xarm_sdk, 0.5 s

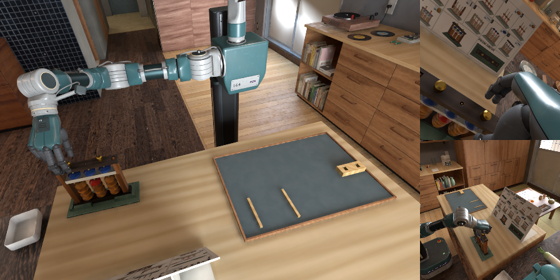R 387 -669 993, 2 0 -100, 100 -8 2, 56, tips 15 12 125, 24 82 125, 7 83 125, -10 40 63, -21 39 58. Base. Camera 977 -401 1444, -74 20 -64, 31 95 -6
arm.set_servo_cartesian([387.3, -668.6, 993.4, 178.6, 0.0, 85.1])
arm.set_gripper_position(493)
arm.move_thumb(14.7, 12.1, 124.6)
arm.move_index(24.0, 82.3, 125.2)
arm.move_middle(6.7, 83.2, 125.4)
arm.move_ring(-9.7, 39.9, 62.6)
arm.move_little(-21.4, 39.2, 58.2)
base.move(0.0, 0.0, 0.0)

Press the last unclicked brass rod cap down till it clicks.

arm.set_servo_cartesian([384.5, -669.6, 1014.3, 178.6, 0.0, 85.1])
arm.set_gripper_position(503)
arm.move_thumb(14.8, 11.1, 124.6)
arm.move_index(23.7, 82.5, 125.3)
arm.move_middle(6.6, 83.8, 125.6)
arm.move_ring(-9.7, 39.9, 65.7)
arm.move_little(-21.5, 39.4, 59.3)
